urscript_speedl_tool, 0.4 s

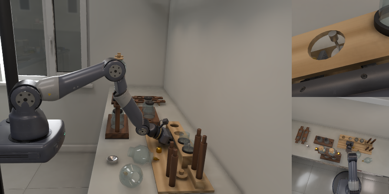R 215 548 1068, 92 37 8, 9 -1 -100, 56. Base. Camera 1399, 2 28 96, 100 -5 0

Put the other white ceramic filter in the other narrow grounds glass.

speedl(in_tool([-0.001, -0.002, -0.003, 0.00, 0.00, 0.00]), a=5)
rq_move(174)
set_base([0.000, 0.000, 0.000])
